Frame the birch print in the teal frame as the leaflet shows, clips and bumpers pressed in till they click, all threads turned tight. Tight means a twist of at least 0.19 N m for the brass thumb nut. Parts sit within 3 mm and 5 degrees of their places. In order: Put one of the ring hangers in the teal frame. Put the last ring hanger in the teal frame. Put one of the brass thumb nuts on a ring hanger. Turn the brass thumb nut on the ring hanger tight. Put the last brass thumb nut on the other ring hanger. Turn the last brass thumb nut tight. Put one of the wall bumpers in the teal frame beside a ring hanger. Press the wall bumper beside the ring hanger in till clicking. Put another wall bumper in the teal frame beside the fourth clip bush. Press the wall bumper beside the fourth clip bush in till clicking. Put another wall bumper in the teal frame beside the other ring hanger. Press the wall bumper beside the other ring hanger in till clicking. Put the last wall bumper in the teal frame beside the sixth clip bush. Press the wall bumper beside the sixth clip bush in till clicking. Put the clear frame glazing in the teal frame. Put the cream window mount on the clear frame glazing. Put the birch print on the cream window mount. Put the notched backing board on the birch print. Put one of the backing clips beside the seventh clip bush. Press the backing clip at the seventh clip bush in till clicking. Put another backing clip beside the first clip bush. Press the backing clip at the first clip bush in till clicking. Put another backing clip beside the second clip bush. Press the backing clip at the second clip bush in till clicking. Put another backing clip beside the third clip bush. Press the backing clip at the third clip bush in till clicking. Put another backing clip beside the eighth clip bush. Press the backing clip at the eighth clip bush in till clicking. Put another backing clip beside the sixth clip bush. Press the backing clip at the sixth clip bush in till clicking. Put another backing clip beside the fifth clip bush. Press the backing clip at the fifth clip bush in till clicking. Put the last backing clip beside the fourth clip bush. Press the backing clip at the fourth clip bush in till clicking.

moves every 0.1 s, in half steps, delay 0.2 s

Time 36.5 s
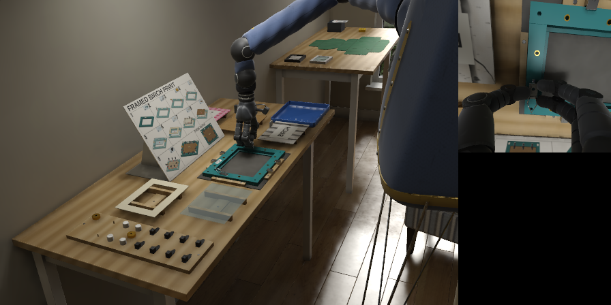C525 R508683661500600500456500410010t500482659i515513660m485515660e599547688

hold
R501496497t500504497i500499500
hold
hold
R507498496
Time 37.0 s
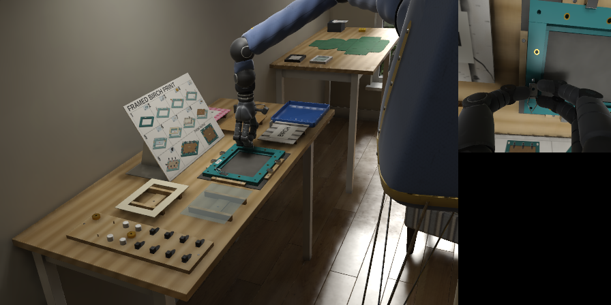C525 R507683661500600500456500410010t500482659i515513660m485515660e599547688

R513498494
R516498492500502500500
R515498493
R508500495500502500500
hold
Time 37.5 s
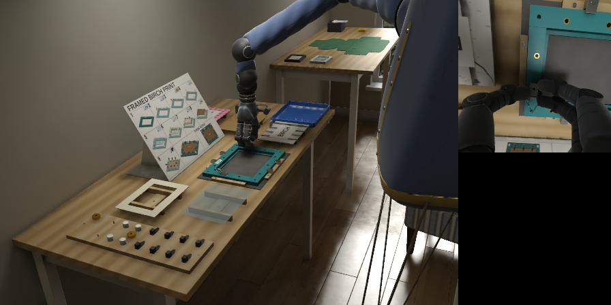C525 R509684660500600500456500410010t500482658i515514660m485515660e601547688

R501500497
hold
R501498497i500497499m500497499
hold
R502498496
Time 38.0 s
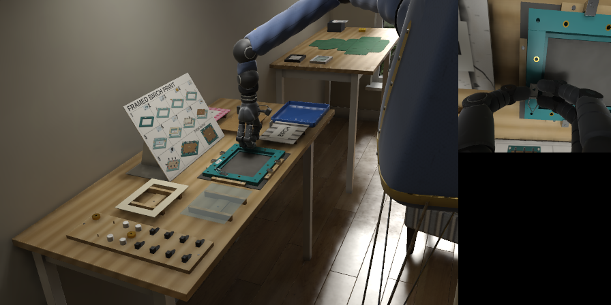C525 R510684660500600500455500411010t500482658i515513660m485515660e601548688

hold
R502498499
hold
R501500497
Re508518502
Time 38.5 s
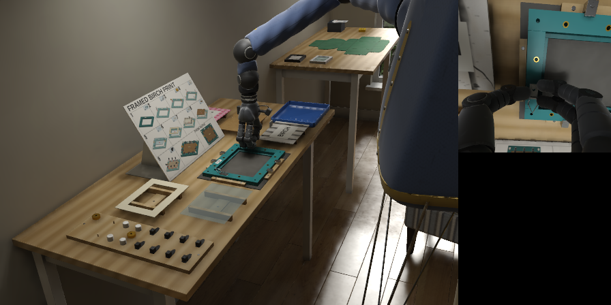C525 R510684660500600500455500411009t500482658i515513660m485515660e601548688

Re507518503
hold
hold
hold
hold
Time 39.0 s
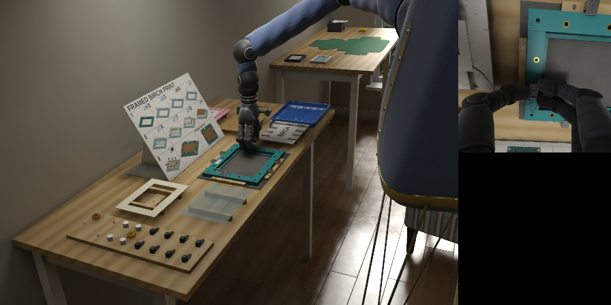C525 R510685660500600500455500411009t500482658i515513660m485515660e602550688

hold
R503498498
hold
R503496498
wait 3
R502500499
R502504499
R502506496
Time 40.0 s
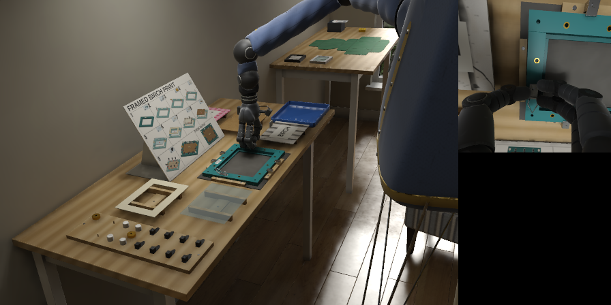C525 R510685660500600500455500411009t500482658i515513660m485515660e602550688

R503506498
R502504499
R501502497
hold
R502496499
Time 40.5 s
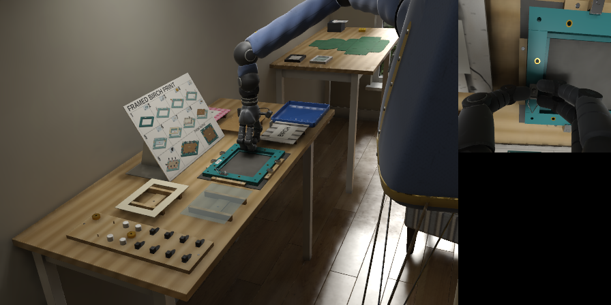C525 R511687660500600500455500411009t500482658i515513660m485515660e602550688

hold
hold
hold
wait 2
Rt500503499i500498499m500498499
Rt500501500i500499500m500499500
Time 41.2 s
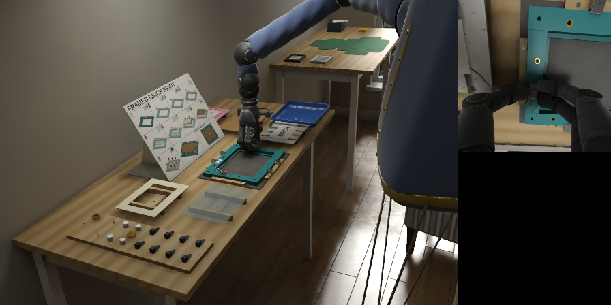C525 R511687660500600500455500411009t500482658i515513660m485515660e602551688

Rt500499500i500501500m500501500
Rt500498500i500503500m500502500
R501498497t500496500i500504500m500504500
Rt500494500i500509500m500507500
Rt500496500i500508500
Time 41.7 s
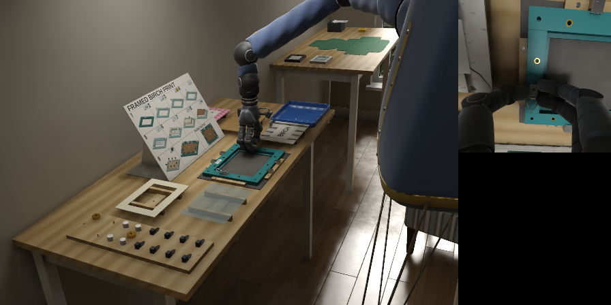C525 R511687660500600500455500411012t500481658i515514660m485516660e602551688

hold
hold
hold
hold
R501490497
R501484497
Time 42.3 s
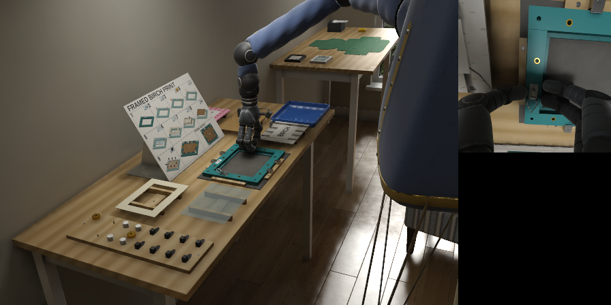C525 R510687660500600500455500411024t500476658i515523660m485522660e602551688

R502480496
R503478498
R503466498
R501454497
R501460497
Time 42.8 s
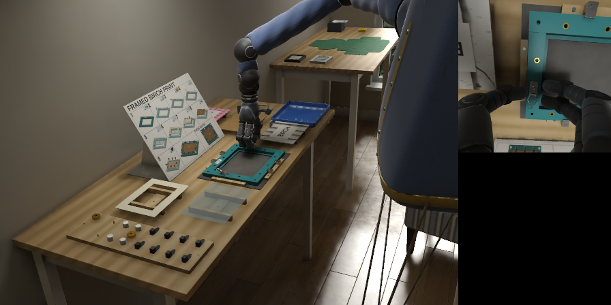C525 R511683660500600500455500411024t500476658i515523660m485522660e603550688

R501474497
R501488497
hold
hold
Rt500498503i500502503m500503503
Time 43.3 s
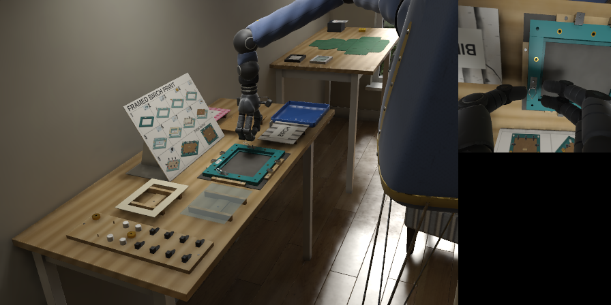C525 R510676660500600500455500411024t500476658i515523660m485522660e606548688

Rt500485513i500517513m500517513
Rt500459521i500541520m500542520
Rt500446516i500555515m500555515
Rt500453505i500548504m500548504
Rt500471497
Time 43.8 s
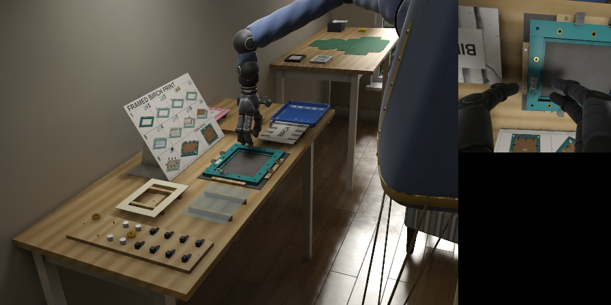C525 R511676660500600500455500411080t500449677i515551678m485551678e606548688

Rt500486496i500513497m500513497
Rt500494498m500505499
hold
hold
R498482489500496500500t500513500i500491500m500491500
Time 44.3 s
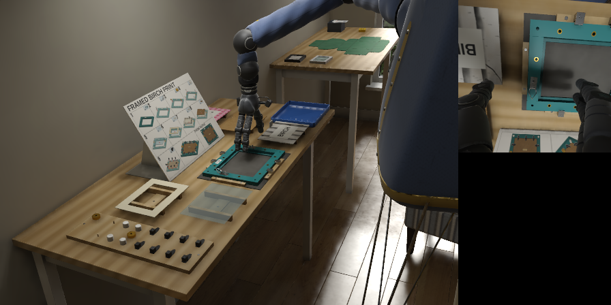C525 R510676660500600500455500411152t500409676i515590678m485590678e606548688

R489468476500490500500i500488500m500488500
R472466446500478500500t500511500i500489500m500489500e461486494
R457472418500466500500t500507500i500489500m500489500e431480490
R443482401500458500500t500506500i500489500m500489500e411486484
R433492393500452500500t500506500i500489500m500489500e395488477
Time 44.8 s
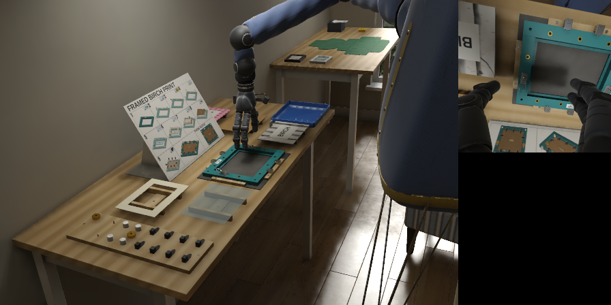C525 R506671652500600500466500406133t500422677i515578678m485578678e602546688

R429498394500452500500t500506500i500489500m500489500e384492468
R425496396500452500500t500507500i500489500m500489500e386492464
R425498399498452501500t500507500i500489500m500489500e389496457
R420496402498452501500t500508500i500489500m500489500e390496452
R416496404500452500500t500508500i500489500m500489500e388496444
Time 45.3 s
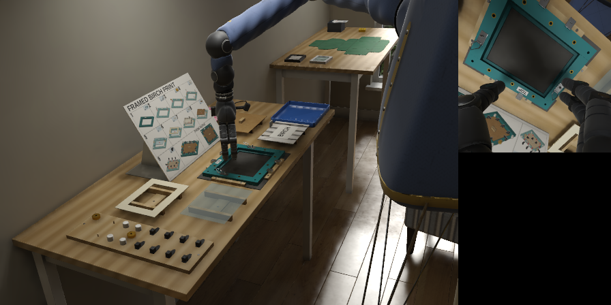C525 R487670624500600500511500401106t500432677i515560678m485560678e572542680

R413496406500452500500t500509500i500488500m500489500e393496441
R409496411499452503500t500509500i500488500m500488500e398494435
R409498414499452503500t500509500i500488500m500488500e402494430
R407496415498452501500t500509500i500488500m500488500
R404494417498452501500t500511500i500488500m500487500
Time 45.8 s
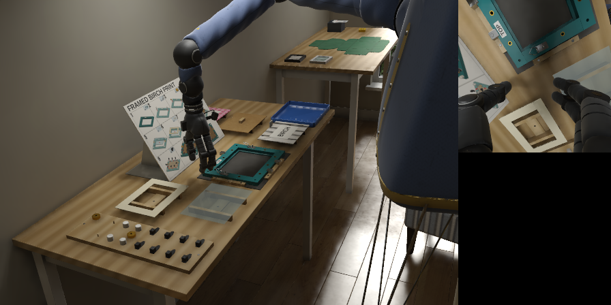C525 R462670599500600500554500416076t500445677i515543678m485544678e540540664

R401498421501452502500t500512500i500487500m500487500
R400496422501452502500t500512500i500494500m500494500e410496406
R397496426499452503500t500513500i500495500m500495500e418492403
R397496429499452503500t500513500
R396500431499452503500t500502499i500496499m500496499
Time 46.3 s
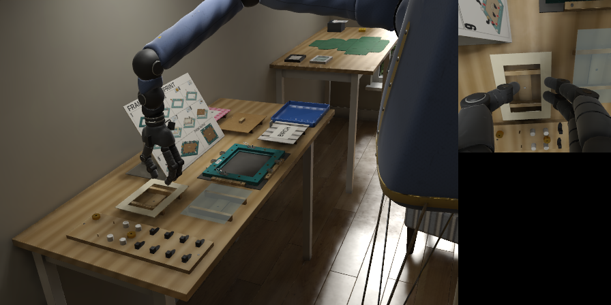C525 R434669577501600500586499449043t500462677i515528678m485528679e514538640

R391496435499452503500t500503499i500495499m500495499
R392502436499452503500t500503499i500499499m500499499
R393508438500452504500t500507499i500498499m500498499
R398522445500454504500t500506499i500498499m500498499
R410534453502460503500i500498500
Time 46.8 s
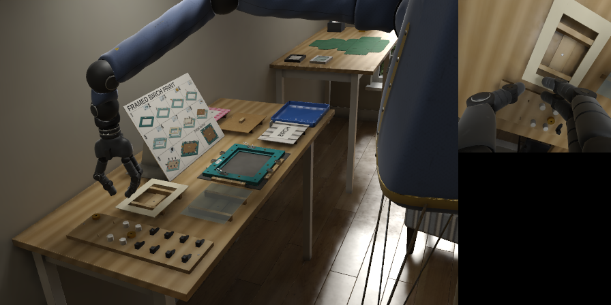C525 R404670559501600499600499493030t500471676i515523677m485523678e494538609

R439532468501474502500t500499501i500503501m500502501
R468522483500488504500m500503501
R489508498500496504500i500503501
hold
hold
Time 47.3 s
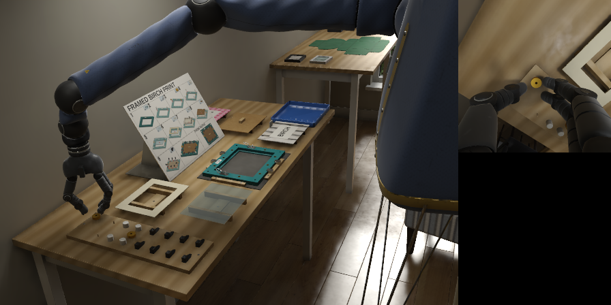C525 R386677550500600500598500519028t500474676i515524678m485524678e484547582

hold
hold
hold
hold
R503498501
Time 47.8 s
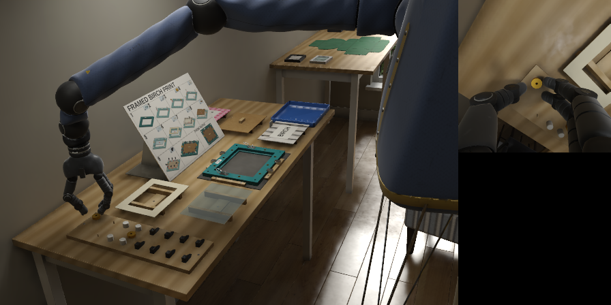C525 R386677550500600500598500519029t500474677i515525678m485524678e484547582

hold
hold
hold
R503508498
R505518497
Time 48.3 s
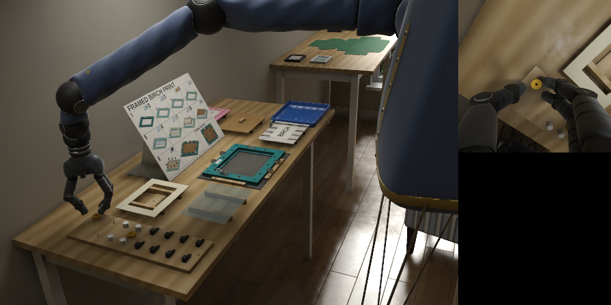C525 R386678551500600500598500519029t500474677i515525678m485524678e484547582

R505520497
R502514496
R502510496
R503506498
R503502498
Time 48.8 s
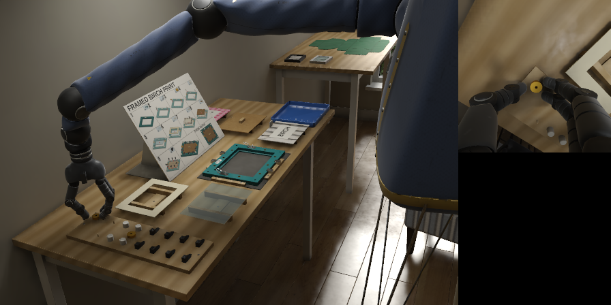C525 R387682551500600500598500519029t500474677i515525678m485524678e484550581

hold
R503500498
hold
Rt500504500i500496500m500497500
Rt500505500i500495500m500496500
Rt500505500i500495500m500496500
Rt500505500i500495500m500496500
Rt500505500i500495500m500496500
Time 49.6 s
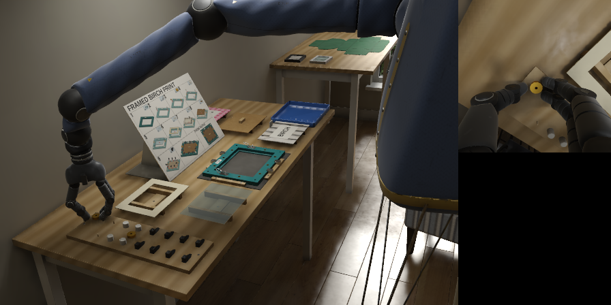C525 R387683551499600500598501519024t500476677i515522678m485522678e484551581

Rt500505500i500495500m500496500
Rt500502500i500499500m500496500
Rt500500499m500495500
R503500498501500497500t500503499i500497499m500499500
Rt500507498i500495498m500498499
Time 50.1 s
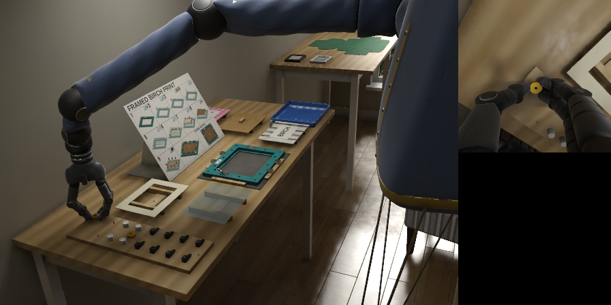C525 R387683551499600500598501519015t500480677i515518679m485517678e484551581

R503500498i500494498
Rt500507498m500497498
R504498500
R504494500
R502488499
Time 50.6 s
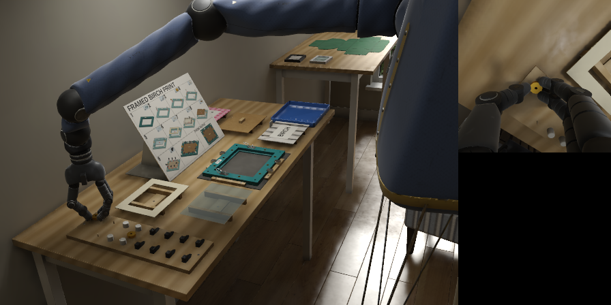C525 R387683550500600500598500519013t500481677i515517678m485517678e484551580

R501476497
R504464500500498500500
R521444510500494500500
R543432522500490500500
R575450542500484500500
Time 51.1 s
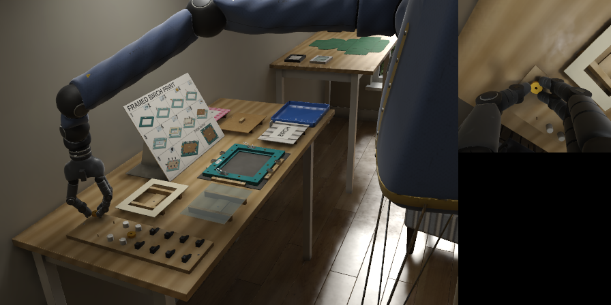C525 R387679551500600500598500520013t500482677i515517678m485517677e484548582

R601476556500476500500
R613492565499472498500
R614496566499470498500
R616498565501470497500e557468596
R618496564499470498500e560466590
